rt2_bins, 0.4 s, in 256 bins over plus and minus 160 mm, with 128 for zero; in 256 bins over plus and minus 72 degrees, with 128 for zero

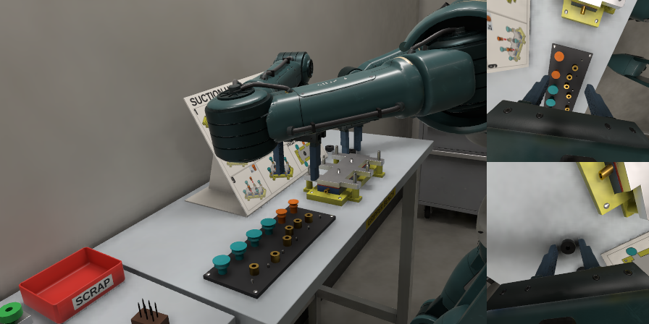R 420 -281 20, -1 0 -100, 33 95 0, 41. L 355 159 124, 0 0 -100, -100 -1 0, 69. Base. Camera -67 893 468, 57 -75 -35, -81 -58 -8

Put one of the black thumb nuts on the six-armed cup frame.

0 128 128 126 128 127 128 205 128 128 128 128 128 128 95 128 128 128
